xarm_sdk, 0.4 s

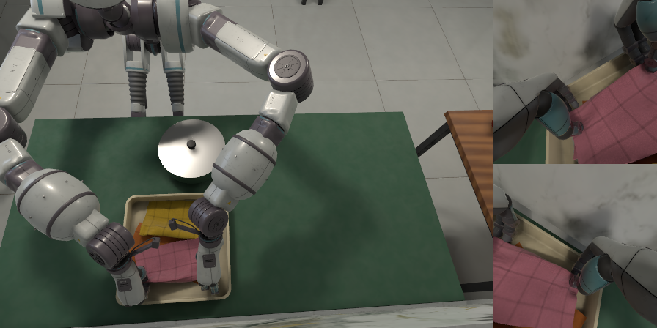R 934 91 846, -21 0 -98, 98 2 -21, 0, tips 22 51 152, 28 69 154, 6 64 152. L 911 285 833, -1 0 -100, -100 -9 1, 34, tips 21 -30 153, 30 -85 155, 6 -86 155. Base. Camera 1017 345 1850, -42 7 -90, 4 100 5
right.set_servo_cartesian([934.4, 91.1, 846.0, -167.8, -0.5, 91.1])
right.set_gripper_position(0)
right.move_thumb(22.3, 51.3, 151.8)
right.move_index(28.0, 68.7, 154.2)
right.move_middle(6.0, 63.8, 152.0)
left.set_servo_cartesian([911.2, 284.6, 833.4, 179.2, 0.1, -85.0])
left.set_gripper_position(246)
left.move_thumb(21.0, -30.5, 153.2)
left.move_index(29.6, -85.0, 154.6)
left.move_middle(5.7, -85.7, 154.7)
base.move(0.0, 0.0, 0.0)

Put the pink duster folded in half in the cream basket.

right.set_servo_cartesian([934.5, 91.0, 845.9, -167.8, -0.5, 91.1])
right.move_thumb(25.1, 76.0, 140.9)
right.move_index(28.6, 49.6, 146.2)
right.move_middle(6.4, 59.7, 150.0)
left.set_servo_cartesian([911.8, 284.7, 823.1, 179.2, 0.1, -85.0])
left.set_gripper_position(248)
left.move_thumb(20.9, -30.1, 153.2)
left.move_index(29.6, -84.9, 154.6)
left.move_middle(5.7, -85.6, 154.7)
base.move(0.1, 0.0, 0.0)
